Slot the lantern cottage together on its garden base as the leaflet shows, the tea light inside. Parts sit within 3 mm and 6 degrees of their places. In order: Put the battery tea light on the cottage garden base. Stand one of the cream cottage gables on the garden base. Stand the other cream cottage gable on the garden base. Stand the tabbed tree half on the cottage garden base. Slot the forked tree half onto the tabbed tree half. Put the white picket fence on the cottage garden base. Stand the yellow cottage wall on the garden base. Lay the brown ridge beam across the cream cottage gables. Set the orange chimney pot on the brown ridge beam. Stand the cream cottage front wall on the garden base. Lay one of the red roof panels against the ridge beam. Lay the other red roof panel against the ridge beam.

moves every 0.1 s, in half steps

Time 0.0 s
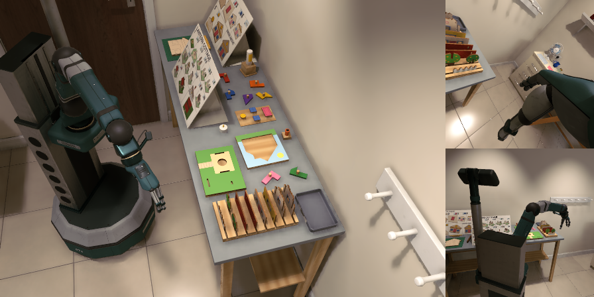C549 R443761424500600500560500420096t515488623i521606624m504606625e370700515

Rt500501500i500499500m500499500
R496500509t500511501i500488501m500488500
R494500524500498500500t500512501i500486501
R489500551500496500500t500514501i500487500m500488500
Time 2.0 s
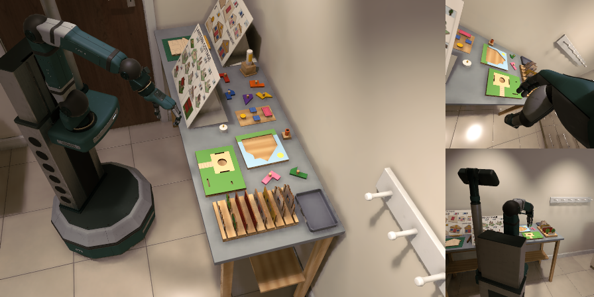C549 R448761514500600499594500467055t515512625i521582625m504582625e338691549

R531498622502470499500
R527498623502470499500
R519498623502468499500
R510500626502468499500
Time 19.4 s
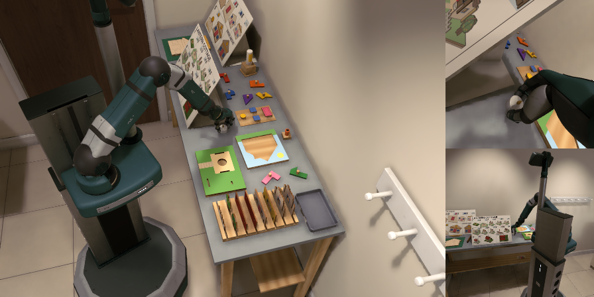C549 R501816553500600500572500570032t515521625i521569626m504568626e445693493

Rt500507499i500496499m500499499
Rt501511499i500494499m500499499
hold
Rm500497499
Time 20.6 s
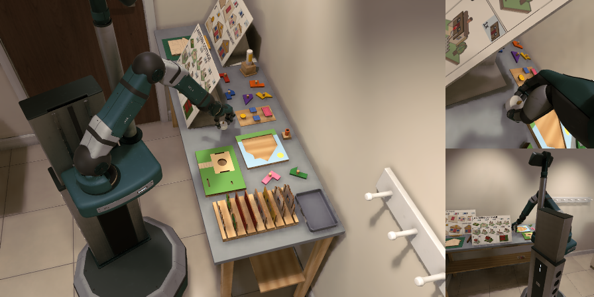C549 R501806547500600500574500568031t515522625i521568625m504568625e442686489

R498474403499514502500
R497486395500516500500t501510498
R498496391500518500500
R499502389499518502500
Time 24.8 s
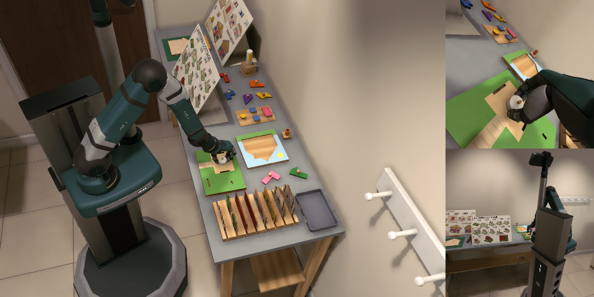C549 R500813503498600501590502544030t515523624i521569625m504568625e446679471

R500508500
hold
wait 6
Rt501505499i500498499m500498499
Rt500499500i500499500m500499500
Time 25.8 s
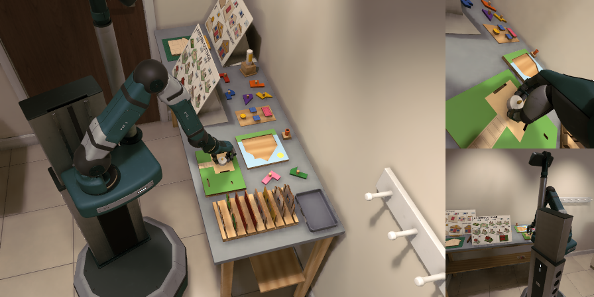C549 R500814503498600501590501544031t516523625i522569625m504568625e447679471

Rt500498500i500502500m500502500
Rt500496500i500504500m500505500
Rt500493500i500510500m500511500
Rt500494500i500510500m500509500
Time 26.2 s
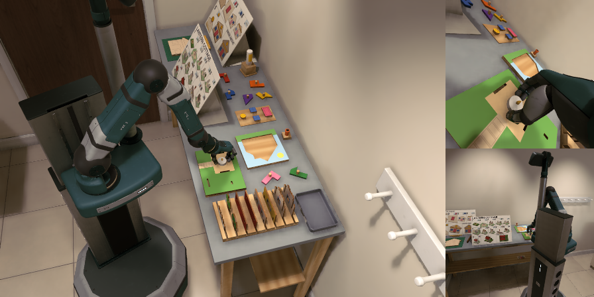C549 R500814503498600501590501544040t516518625i522573625m504573625e447679471

Rt500497500i499509500m500506500
Ri499504500m500503500
Ri500499500
hold
R500492500i500497500
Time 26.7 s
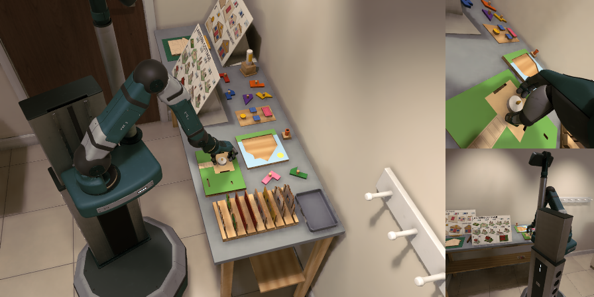C549 R500814503498600501590501544050t515515625i521580625m504579625e447679471

R500476500
R505456504498498499500m500499500
R514442511498494496500
R537444527495486493500
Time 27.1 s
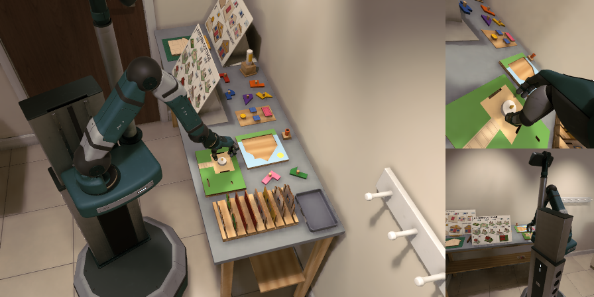C549 R501806504499600500589501546049t515515625i521578625m504579625e442675469

R563456546490478487500
R581470559487472484500
R586476566487470482500
R586476566487470482500
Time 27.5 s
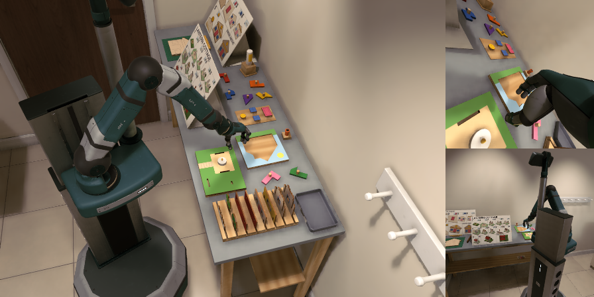C549 R517798515510599492579497561048t515515625i521578625m504579625e444677472

R583476563487472482500
R575480557488474483500
R562484547490478484500
R547488535493484487500
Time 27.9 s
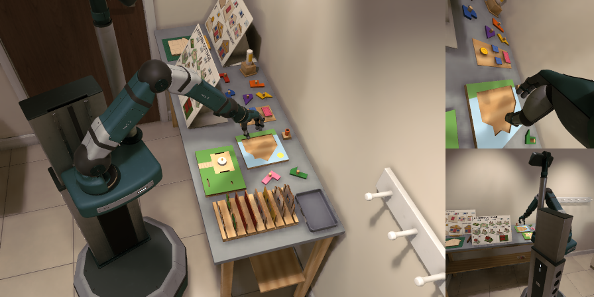C549 R533794526523596486566495575048t515515625i521578625m504579625e449684477

R530490524496490492500
R517494514499494494500
R506498505500498497500
hold
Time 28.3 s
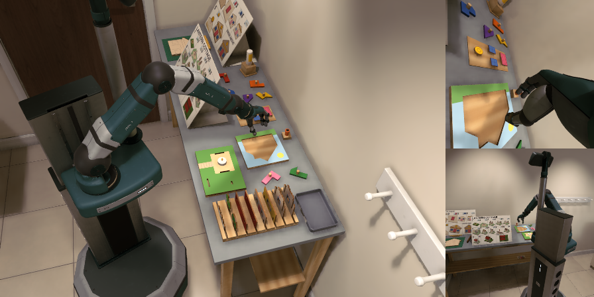C549 R538793530528595485562494579048t515515625i521578625m504579625e451686478

hold
hold
B497500494
B491500485
B483500473
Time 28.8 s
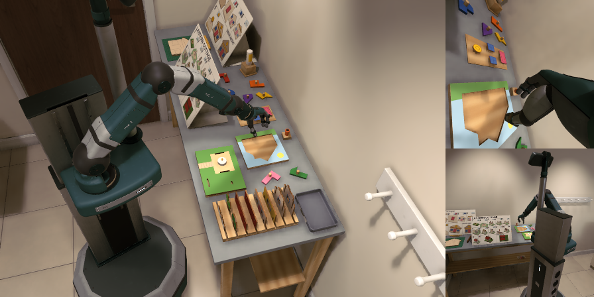C549 R539793527528595485564494577048t515515625i521578625m504579625e450686478

B476501463
R500500500 B469501452
R501500498 B463502443
B459502436
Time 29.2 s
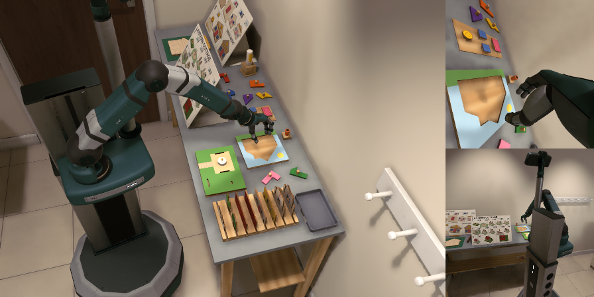C549 R540793516525595481574494567048t515515625i521578625m504579625e446686480

R499500497 B455503429
B451503424
B448504420
B447504418
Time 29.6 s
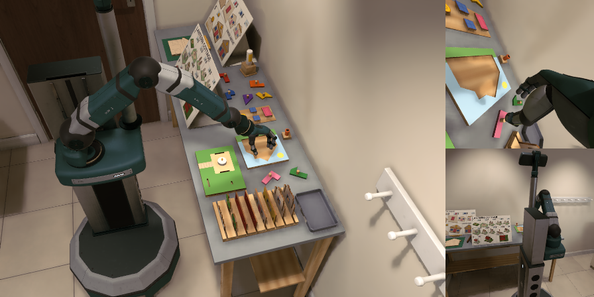C549 R540793499520595475587494549048t515515625i521578625m504579625e440686484

B446504417
B446504418
B448504420
B451504424
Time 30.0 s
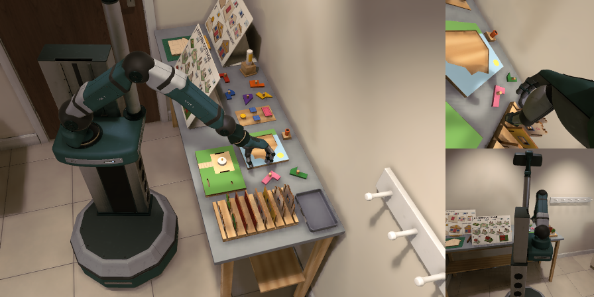C549 R535793481514595471596494527048t515515625i521578625m504579625e434686490

B454503429
B458503436
B463502444
B469502453
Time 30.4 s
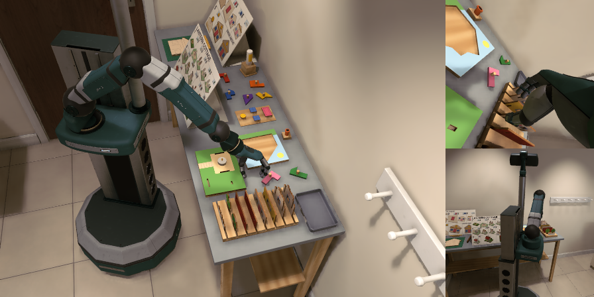C549 R528793469509595469599494509048t515515625i521578625m504579625e431686496

R500500500 B475502463
B482501473
R500498502 B489501485
R502498502
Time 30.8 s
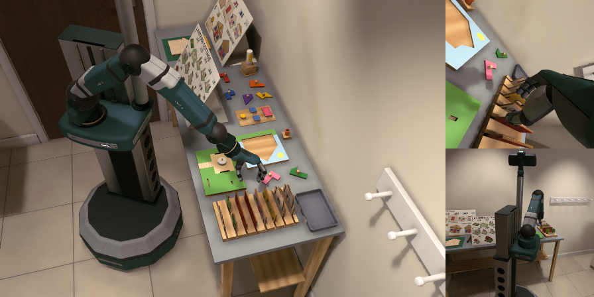C549 R526793465507595469600494502048t515515625i521578625m504579625e430686499

hold
hold
R498500500
hold
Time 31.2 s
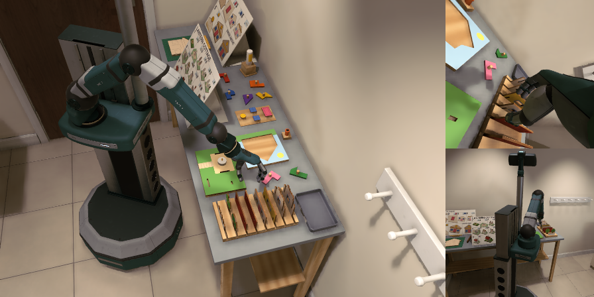C549 R526793465507595469600494503048t515515625i521578625m504579625e430686499

hold
R500500500
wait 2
R509488496498498500500t500508500i500492500m500492500 B500500500
R523476493494494499500t500512500i500488500m500488500
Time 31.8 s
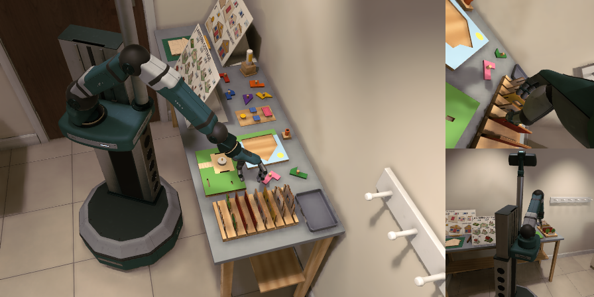C549 R527791464507594468600494504040t516519625i521574625m504574625e430686499

R540462487490490500500t500512500i500488500m500488500
R557456482485486499500i500496500
R576466474481482498500t500504499i500497500m500499500
R589482469477478499500t499504500i500496500m500496500
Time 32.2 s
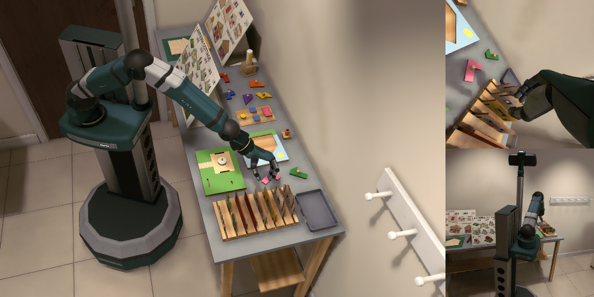C549 R540784459511590459599495515021t516529624i521565625m504566625e433690498

R593498468475478499500t500502499i500498499m500499500
R588508471477480497500t500506499i500496499m500497500
R575514476479482496500t500501500i500499500m501500500
R557518480483486497500t500503500i500497500m500499500
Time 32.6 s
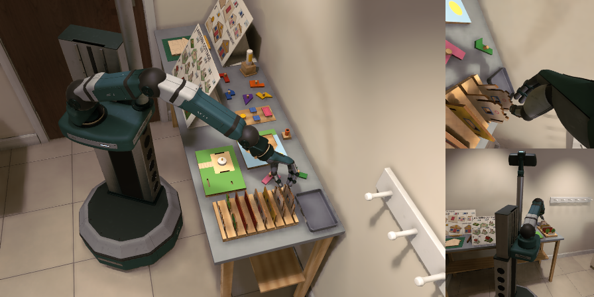C549 R558785453518583447596498529015t515532624i521562625m504563625e443706496

R538516486489492498500t500497501i500502501
R523512491493494497500t500502500i500499500m500498500
R512506498t500499500i500501500m500499500
hold
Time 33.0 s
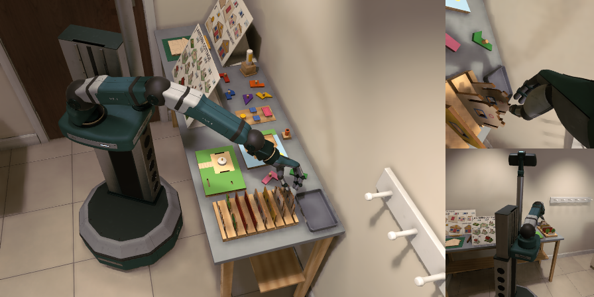C549 R562787451521581444595498533014t515533624i521562625m504562625e446714495

hold
R500498500500500500500
hold
hold
R498500500
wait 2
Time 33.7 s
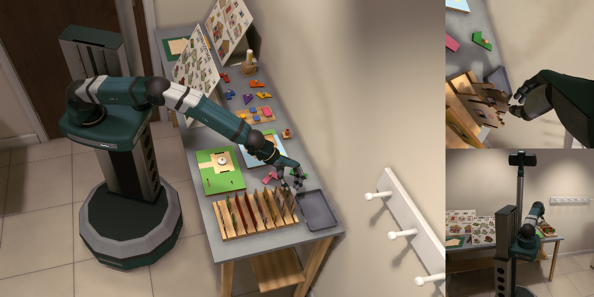C549 R562787452521581444595498533015t515532624i521562625m504562625e446714495

hold
R500512498
R500524498498498498500
R500536498
R500536500
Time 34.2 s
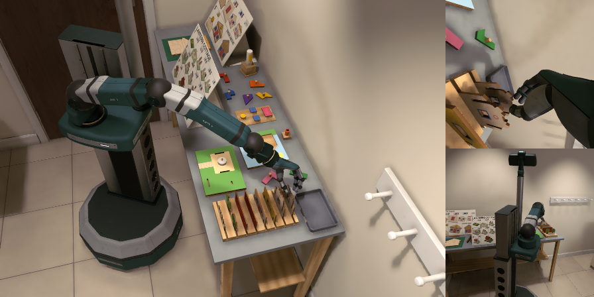C549 R562792451521580444594498533015t515532624i521562625m504562625e446716495

R500530500500500500500
R500518500
R498510500
hold
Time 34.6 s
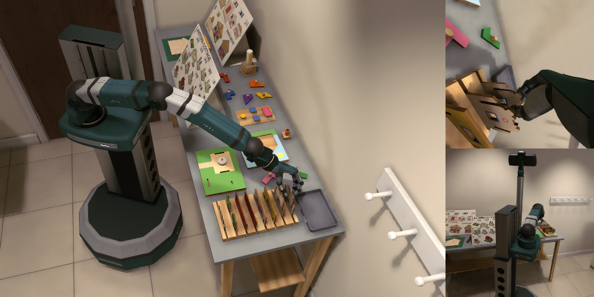C549 R562796451521580444594498533015t515532624i521562625m504562625e447719494

hold
hold
Rt500504500i500496500m500495500
hold
Rt500504500i500496500m500495500
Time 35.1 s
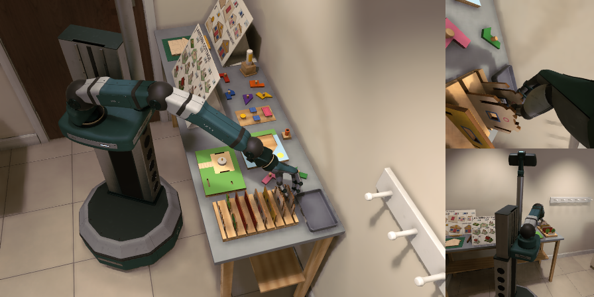C549 R562796451521580444594498533008t515535624i521559625m504558625e447719494

Rt500504500i500496500m500495500
Ri500496500m500495500
Rt500504500i500496500m500495500
Rt500499500i500495500m500500499
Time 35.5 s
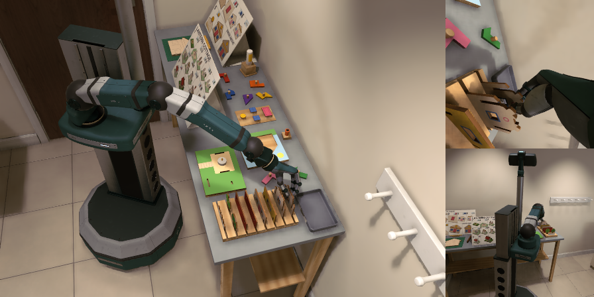C549 R562796451521580444594498533002t515537625i521555626m504553626e447719494

Rt500501500i500498500m500499499
Rt501514495i499493497m500495498
Rt503528488i499485492m501490496
Rt504536481i499479488m501487493
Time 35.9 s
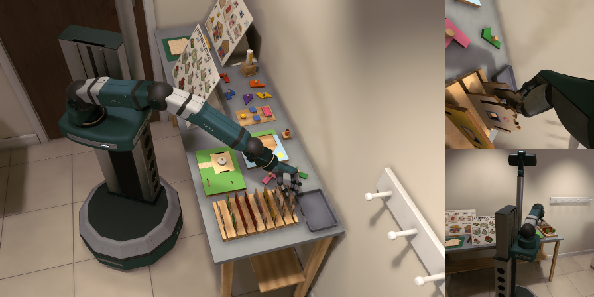C549 R562796451521580444594498533000t516539624i521553625m504552625e447719494

Rt504534482i498479489
hold
hold
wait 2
R500492500
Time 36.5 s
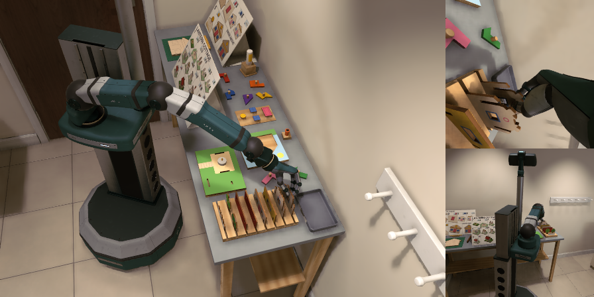C549 R562796451521580444594498533000t516539624i522553625m503552625e447719494

R500480500
R498468498
R498458498
R500440500
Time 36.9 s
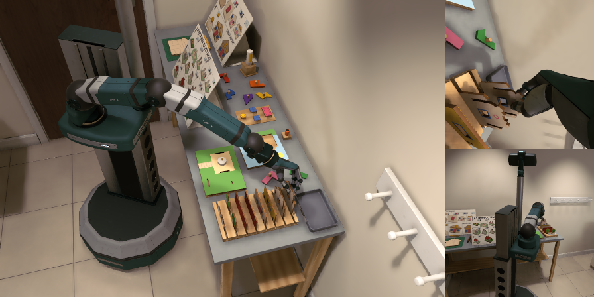C549 R562789451521580444594498533000t516539624i522553625m503552625e446715495

R500422500
R500406500
R498400500
R495422517500498500500
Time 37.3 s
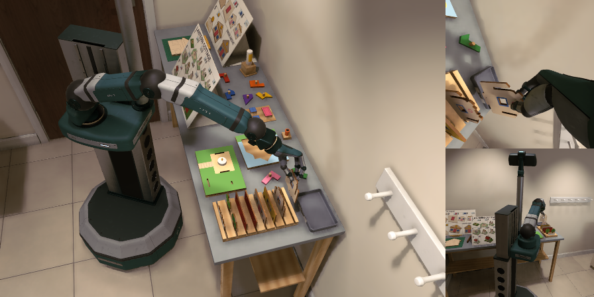C549 R562770451522580444594498533000t516539624i522553625m503552625e443707496

R489468543500494502500
R483506557500494502500
R483520553500494500500t504533483m502487492
R484520540500494500500
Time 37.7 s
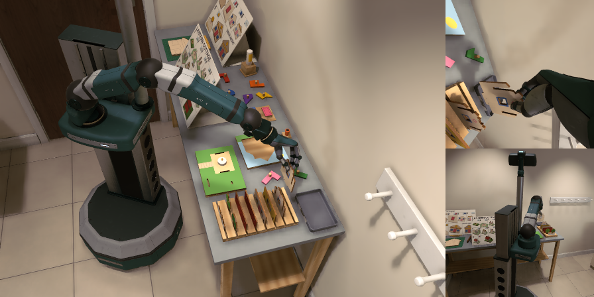C549 R559771462524580445593498538000t516539624i522553625m507552625e440699500

R488516529
R494510518t502533483m497488493
R498504509
hold
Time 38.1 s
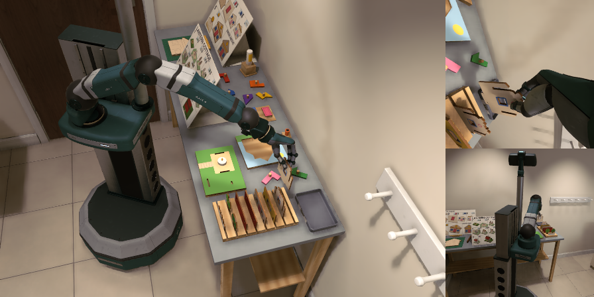C549 R558773465524580445592499539000t517539624i522553625m509552625e440698502

hold
hold
Rt504533483m496487493
hold
Rt503533483
hold
Rt502533483
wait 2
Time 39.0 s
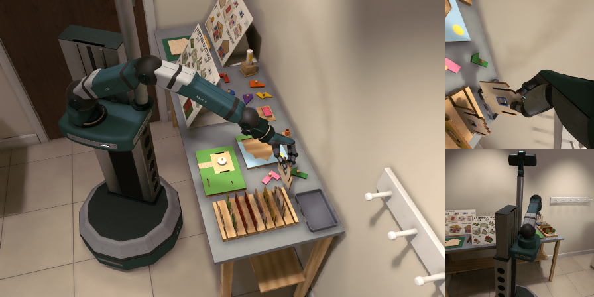C549 R558773465524580445592499539000t516539624i522553625m508552625e440698502

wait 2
B501500501
B505500503
B511500507
B517500512
